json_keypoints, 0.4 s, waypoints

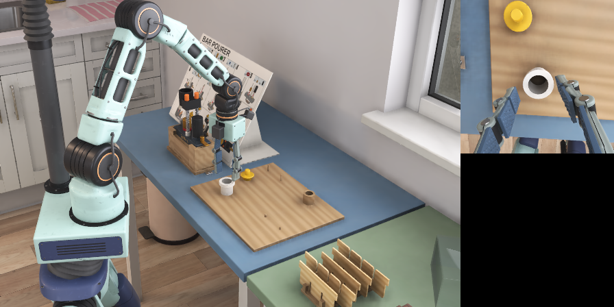R 394 258 80, 0 1 -100, 67 -74 0, 57. Base. Camera 188 -1323 1001, 12 87 -48, 99 -13 1
{"arm": {"points": [393.7, 256.4, 200.3, 368.5, 286.0, 80.5, 420.0, 229.2, 80.1]}, "base": [0.0, 0.0, 0.000]}

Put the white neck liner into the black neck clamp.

{"arm": {"points": [393.4, 255.1, 174.1, 368.2, 284.8, 54.3, 419.7, 228.0, 54.0]}}
